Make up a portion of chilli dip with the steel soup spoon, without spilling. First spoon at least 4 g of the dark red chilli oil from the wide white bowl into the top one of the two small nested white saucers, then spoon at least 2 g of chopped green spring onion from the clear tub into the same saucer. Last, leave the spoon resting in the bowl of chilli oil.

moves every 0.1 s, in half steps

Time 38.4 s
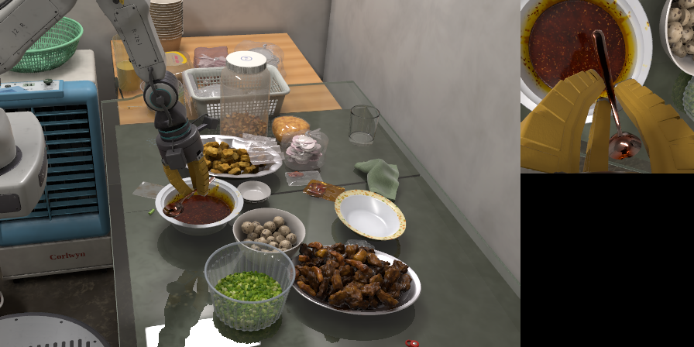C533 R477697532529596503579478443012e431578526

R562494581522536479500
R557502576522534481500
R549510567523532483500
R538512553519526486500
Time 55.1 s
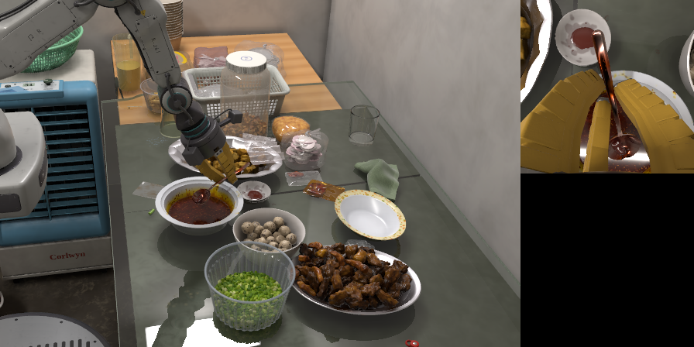C533 R492702551546588511554482418012e437588538

hold
hold
hold
hold
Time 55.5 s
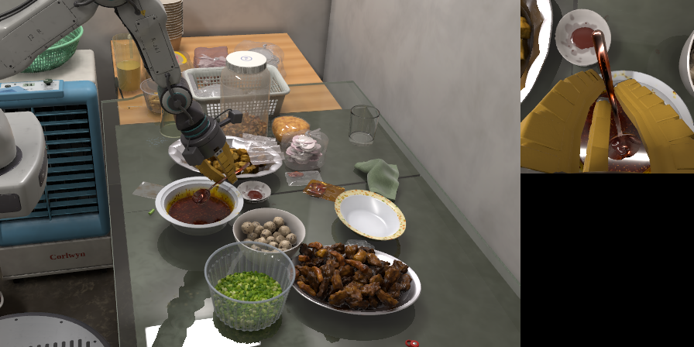C533 R492702551546588511554482418012e437588538

hold
R493502508491484506500
R485502517480464512500
R473504524473444518500
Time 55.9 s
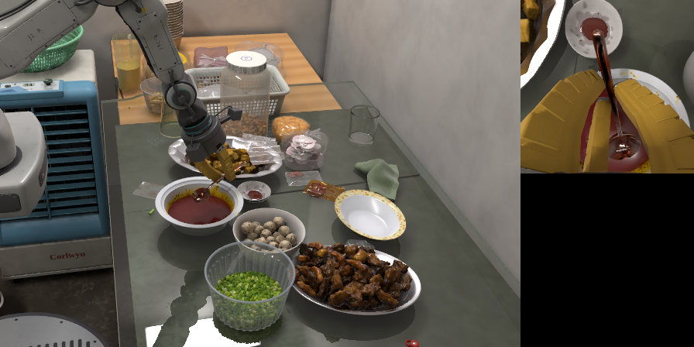C533 R490702554539592510569479431012e436588539

R461506527468428521500
R452508525468418521500
R445510518472412520500
R441508509476410520500
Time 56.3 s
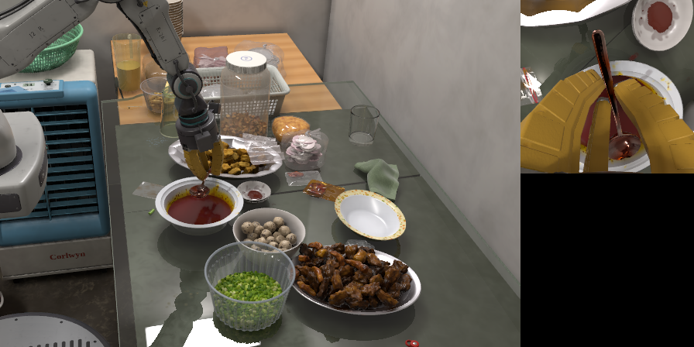C533 R478704559518598506598483491012e435588543

R440506499479408517500
R442504486483408516500
R442502476486408519500
R448496466488406521500
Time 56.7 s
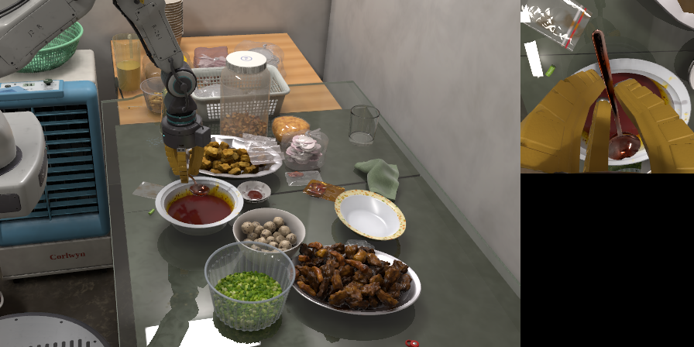C533 R466705555502600501581498558012e434586544

R454494459493406524500
R465490452498408527500
R474486448502410530500
R484484444510412535500
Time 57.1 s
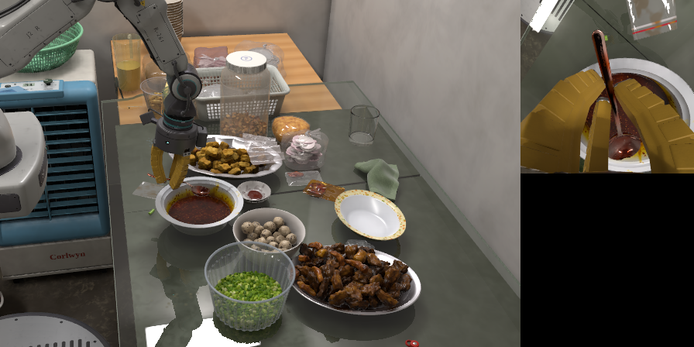C533 R459702544482598495525509597012e435586539

R492484442516414537500
R501490447523418540500
R508498451527428539500
R510504463526446533500
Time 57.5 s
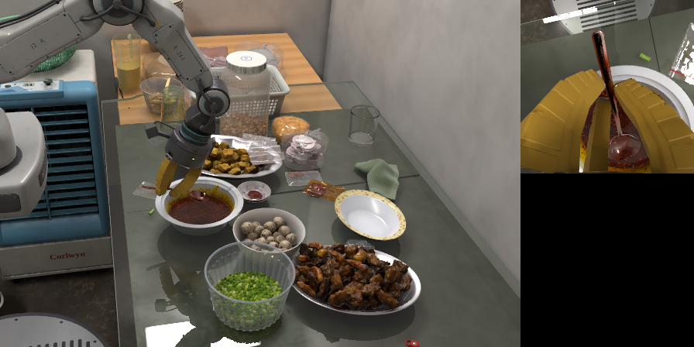C533 R459701533458590495468490594012e442593531

R509508477520464526500
R509522494509482525500
R511534504501494524500
R514536509498498519500
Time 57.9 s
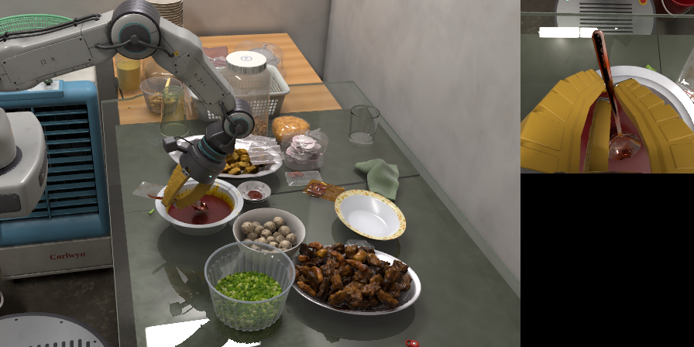C533 R462706531442581494460478589012e449608530

R515532511498498509500
R517524513500496498500
R519516514502496491500
R519512512503496485500
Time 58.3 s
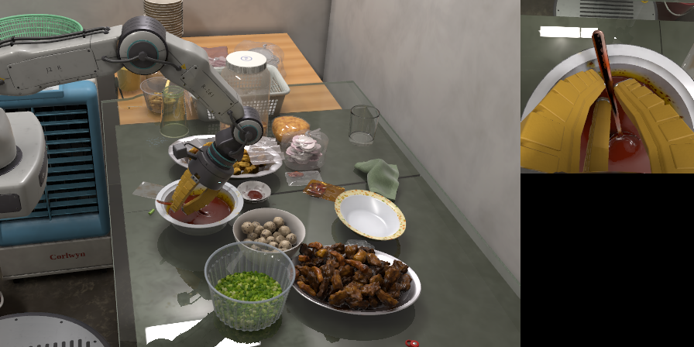C533 R466711534443582493457478587012e451617532

R517510511502496483500
R516508507506494478500
R519506502511488473500
R523496495518474461500
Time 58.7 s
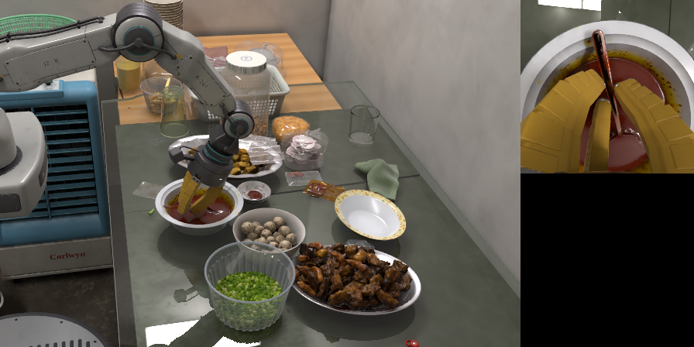C533 R470713536460591494446482582012e449611533

R526484488523460454500
R534470478523442464500
R544466474520430479500
R556470492514434491500
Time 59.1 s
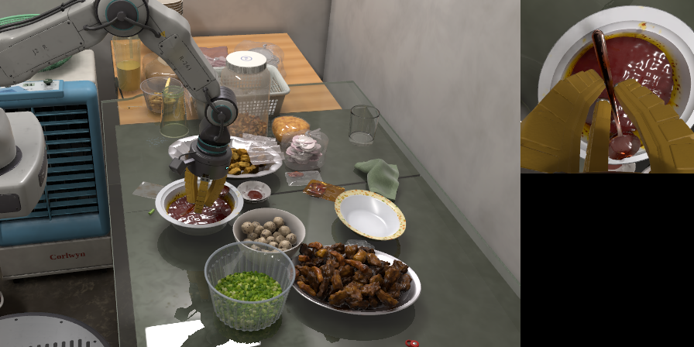C533 R478707531483599498413486547012e444598529

R563478517510446498500
R565490535505464503500
R567498545502478502500
R567502547500488500500
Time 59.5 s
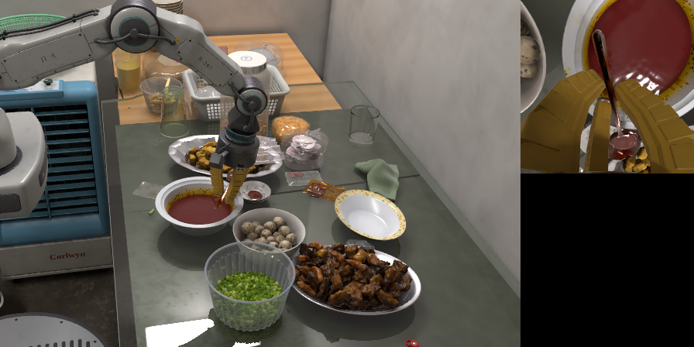C533 R493705540483598497404484524012e448606532

R565504543500492498500
R557512535502490498500
R551518530503488495500
R545530519504480491500
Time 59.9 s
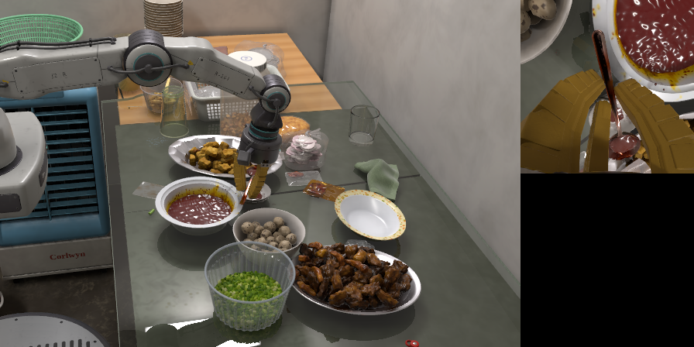C533 R505708548485599497402485515012e452625537

R539542510507470486500
R538542504508458480500
R539536502508450472500
R539524502507448466500
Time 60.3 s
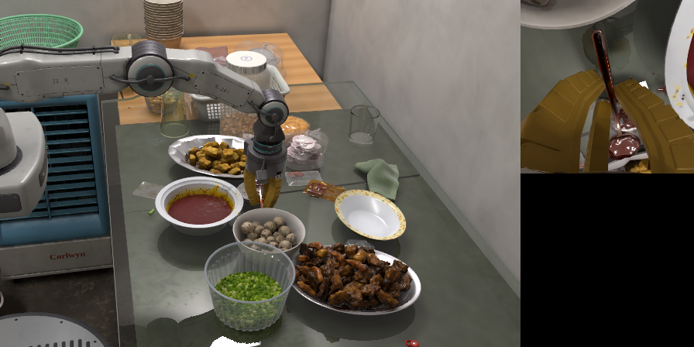C533 R513717549501600500402501482012e452631537

R536512505504448462500
R532500507502452461500
R528490508499456459500
R527482511497460456500
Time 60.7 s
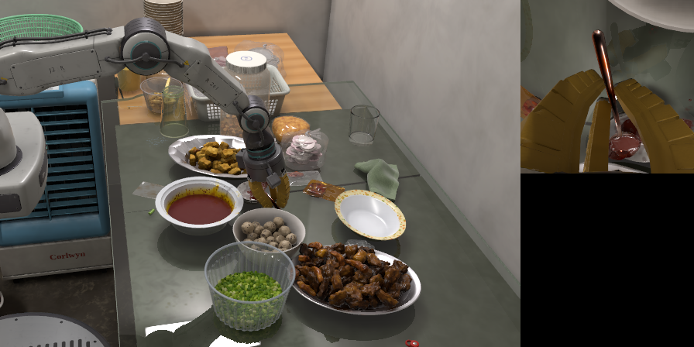C533 R520717551529595506419528449012e451620537

R523476511496466452500
R517472511497472447500
R510468510496476446500
R502468510496480444500
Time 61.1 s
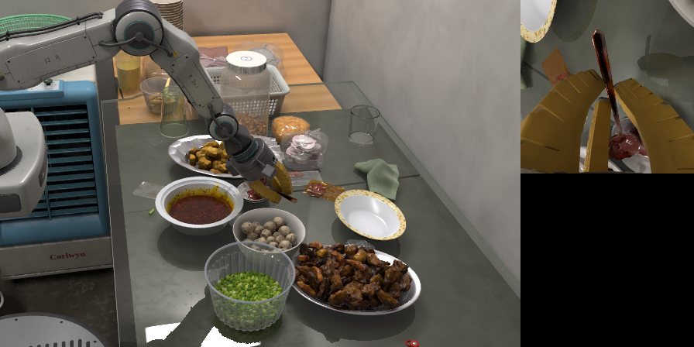C533 R523711553562577513448553433012e448610537

R495468507498484443500
R489468504498486441500
R484468503498488441500
R480472502496490446500
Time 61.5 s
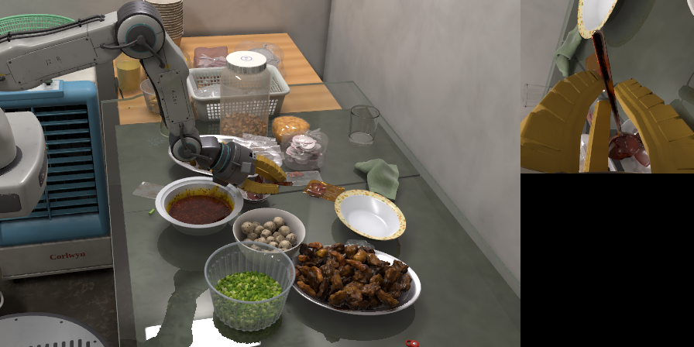C533 R520705554587546519481566427012e449612538

R480476502496492454500
R486484501497496468500
hold
hold
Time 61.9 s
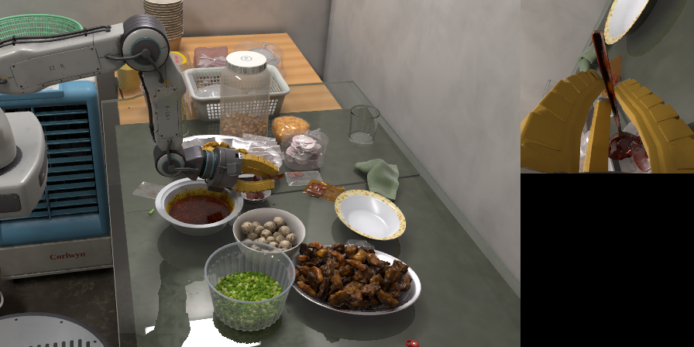C533 R517702554593529521496567426012e450619539

hold
hold
hold
hold
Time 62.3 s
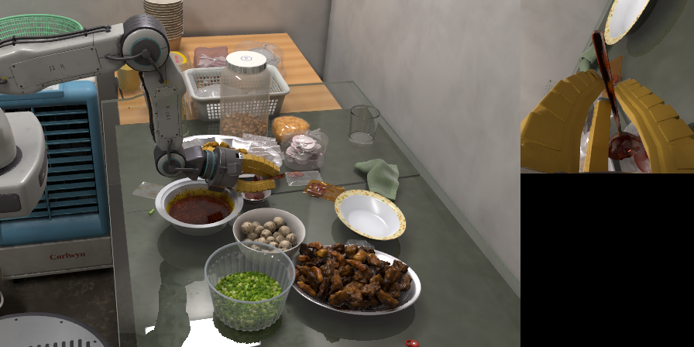C533 R517702554593529521495567426012e450619539

hold
hold
hold
hold
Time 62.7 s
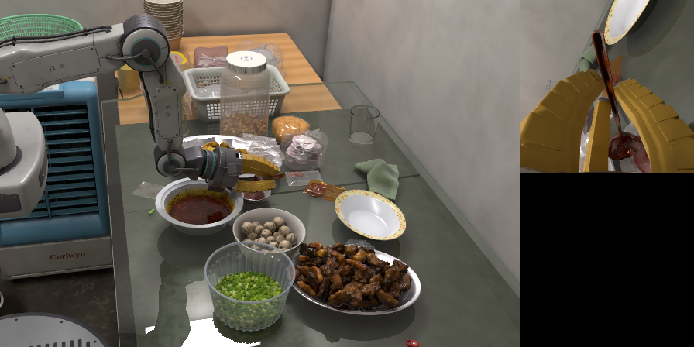C533 R517702554593529521495567426012e450619539

hold
hold
hold
hold
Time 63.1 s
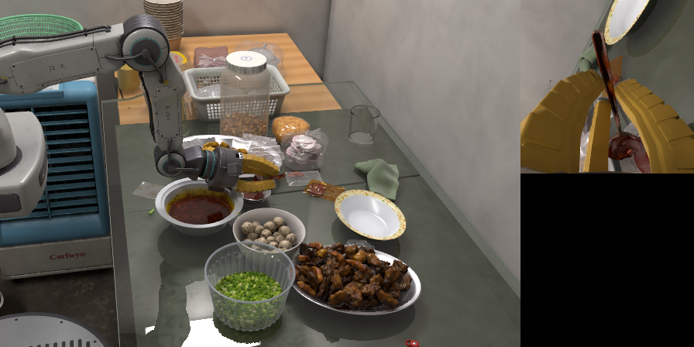C533 R517702554593529521495567426012e450619539

R508508498503502516500
R516516497505504532500
R520520496504508546500
R520524496504510556500
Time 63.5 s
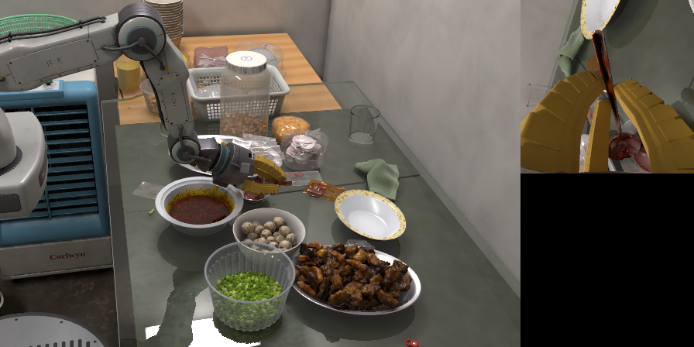C533 R521706554584552518475565429012e449613539

R515522495504512558500
R509522492504514558500
R504522491502518559500
R494522489504522558500
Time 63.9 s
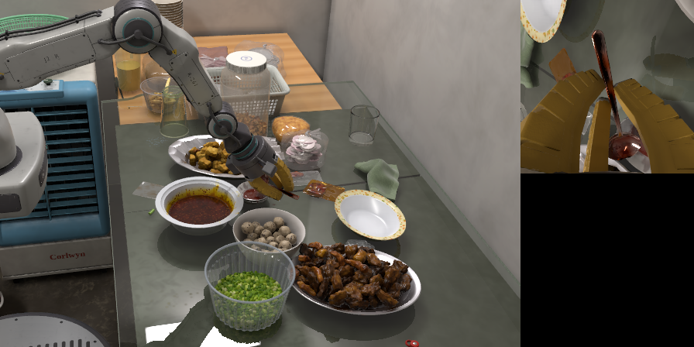C533 R524711553556582511441549436012e448609537

R483522487504528558500
R474520485504536558500
R466512485504546556500
R460500484503554553500
